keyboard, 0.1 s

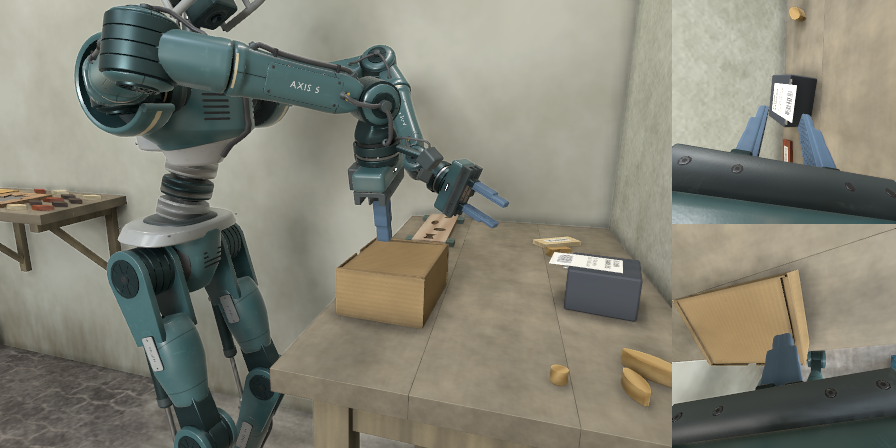R 75 190 730, 11 97 23, -36 25 -90, 0. L 310 196 901, 63 39 -67, -27 92 28, 36. Base. Camera 346, 0 23 97, 100 1 0

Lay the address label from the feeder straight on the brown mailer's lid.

R> d3 r3 w10 j1 L> d8 f5 s5 k1 q4 l1
